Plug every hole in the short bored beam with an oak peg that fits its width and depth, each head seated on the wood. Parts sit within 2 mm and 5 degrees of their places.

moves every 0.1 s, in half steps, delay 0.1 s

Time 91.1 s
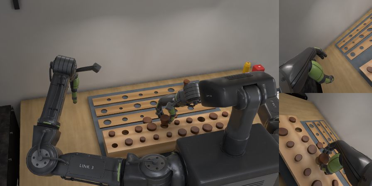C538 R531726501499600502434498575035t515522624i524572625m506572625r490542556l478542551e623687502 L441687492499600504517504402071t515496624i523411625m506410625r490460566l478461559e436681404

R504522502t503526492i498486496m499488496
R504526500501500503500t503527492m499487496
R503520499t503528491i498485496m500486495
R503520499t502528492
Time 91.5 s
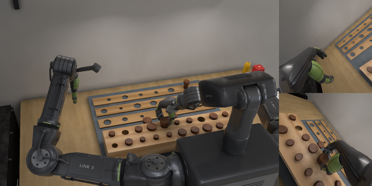C538 R531731501497600503434496575034t516522624i524571625m506571625r490543556l478542551e624690502 L441687492499600504517504402071t515496624i523411625m506410625r490460566l478461559e436681404

R504520502m500487496
R503518499
hold
hold
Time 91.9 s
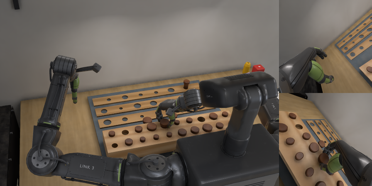C538 R531732501497600503434496575034t516522624i523571625m506571625r490543556l478542551e624691501 L442687492499600504517504402071t515496624i523411625m506410625r490460566l478461559e436681404

hold
R503502499t502522495i499489498m500491498 L503498499
R503496499t500508499i500496500m500497500
R503488499t500499500i500501500m500501500
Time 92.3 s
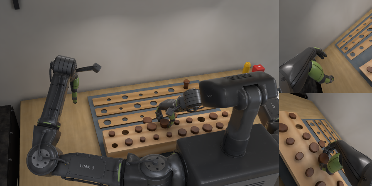C538 R531732501497600503434496575035t516521624i524571625m506571625r490543556l478542551e624691501 L441687492499600504517504402071t515496624i523411625m506410625r490460566l478461559e436681404

R501478498t500497500i500503500m500503500
R492468507502500501500t500496499i499505499m500505499
R485468519t500496500i500505500m500505500r500498503l501499504
R479478526502500501500t500498500i500503500r501497504l500499503
